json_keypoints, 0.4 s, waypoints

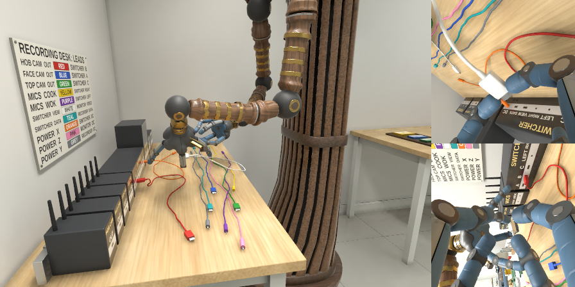R 437 -2 175, 85 50 -16, -45 55 -70, 38, tips 0 -29 179, 29 0 179, 0 29 179, -29 0 179. L 532 155 122, -1 -61 -79, -7 79 -61, 16, tips 0 18 162, 117 0 176, 0 -18 162, -126 0 172. Base. Camera 535 1170 436, -14 -96 -25, -99 15 -3
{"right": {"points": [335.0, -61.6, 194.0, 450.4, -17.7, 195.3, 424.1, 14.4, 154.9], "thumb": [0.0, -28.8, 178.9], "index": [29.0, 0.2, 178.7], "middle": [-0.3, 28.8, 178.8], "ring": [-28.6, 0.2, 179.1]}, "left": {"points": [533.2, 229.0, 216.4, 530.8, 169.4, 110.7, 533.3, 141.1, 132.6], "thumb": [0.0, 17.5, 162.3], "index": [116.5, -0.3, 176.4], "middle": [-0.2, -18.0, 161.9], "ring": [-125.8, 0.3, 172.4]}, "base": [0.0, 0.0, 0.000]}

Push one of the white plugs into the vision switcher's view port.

{"right": {"points": [335.1, -61.8, 193.9, 450.5, -18.0, 195.2, 424.2, 14.2, 154.9], "thumb": [0.0, -28.5, 178.5], "index": [29.1, 0.2, 178.6], "middle": [-0.3, 29.1, 178.7], "ring": [-28.5, 0.2, 179.1]}, "left": {"points": [526.3, 213.8, 212.0, 523.7, 121.2, 135.0, 525.5, 109.2, 152.4], "thumb": [0.0, 11.8, 158.4], "index": [116.9, -0.3, 176.4], "middle": [-0.3, -9.1, 156.1], "ring": [-117.7, 0.0, 176.4]}, "base": [-0.1, -0.1, 0.000]}
